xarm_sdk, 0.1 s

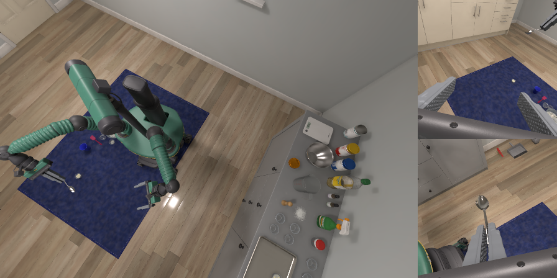R 508 -208 1018, 25 59 -76, 89 -45 -5, 6. L 446 250 1016, 49 -69 -53, -82 -57 -1, 110. Base. Camera 280 572 2012, -29 -6 -95, -34 94 4
right.set_servo_cartesian([507.8, -208.3, 1018.2, -175.9, -40.0, 60.5])
right.set_gripper_position(49)
left.set_servo_cartesian([446.1, 249.5, 1016.2, -179.3, -57.7, -55.6])
left.set_gripper_position(848)
base.move(0.0, 0.0, 0.0)

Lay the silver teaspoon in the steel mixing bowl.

right.set_servo_cartesian([509.7, -204.7, 1018.9, -175.8, -39.7, 60.5])
right.set_gripper_position(2)
left.set_servo_cartesian([448.1, 253.0, 1015.1, -179.9, -57.8, -55.1])
base.move(-15.6, 52.9, 3.9)
